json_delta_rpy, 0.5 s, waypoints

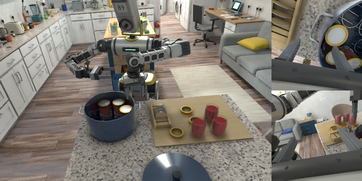R 298 -91 1129, -14 99 0, 99 14 1, 104. L 480 115 1094, 1 -1 -100, 48 -88 1, 77. Base. Camera 1315 364 1664, -82 -24 -53, -24 97 -7

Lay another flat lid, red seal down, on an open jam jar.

{"right": {"position": {"x": -0.1, "y": 0.2, "z": 0.0}, "rotation": {"roll": 0.0, "pitch": 0.1, "yaw": 0.1}}, "left": {"position": {"x": -7.2, "y": 143.0, "z": -39.3}, "rotation": {"roll": 0.4, "pitch": 0.1, "yaw": -10.4}}}
